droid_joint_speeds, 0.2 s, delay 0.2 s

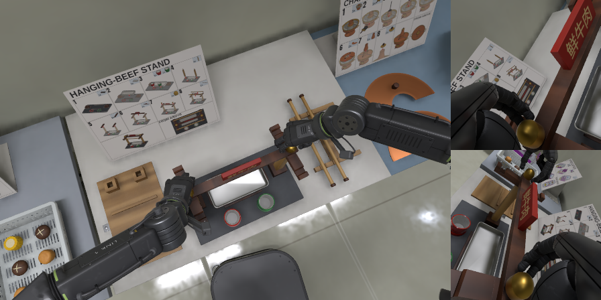R joints 94 48 -109 96 117 -44 -45, 515 -140 265, 0 -2 -100, 20 98 -2, 36, tips 12 15 104, 20 64 105, 5 64 105, -8 33 54, -18 33 48. L joints 99 57 -117 128 46 -53 69, 462 160 263, -2 1 -100, -94 33 2, 36, tips 12 -15 104, 20 -64 106, 6 -64 105, -8 -34 54, -18 -32 49. Torso joints 843. Base. Camera 329 95 1047, 27 -7 -96, -25 -97 0

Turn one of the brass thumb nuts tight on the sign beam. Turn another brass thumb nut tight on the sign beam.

[0.05, -0.49, -0.10, -0.67, 0.23, -0.97, -1.40, 0.55, 0.000, 0.000, 0.000, 0.000, 0.000, 0.000, 0.000, 0.000, 0.000, 0.000, 0.000, 0.000, 0.004, 0.000, 0.005, 0.69, -0.63, -0.76, -0.14, 0.54, 0.02, 1.26, 0.55, 0.000, 0.000, 0.000, 0.000, 0.000, 0.000, 0.000, 0.000, 0.000, 0.000, 0.000, 0.000, -0.001, -0.005, 0.004, 0.004, 0.000, 0.000, 0.00]
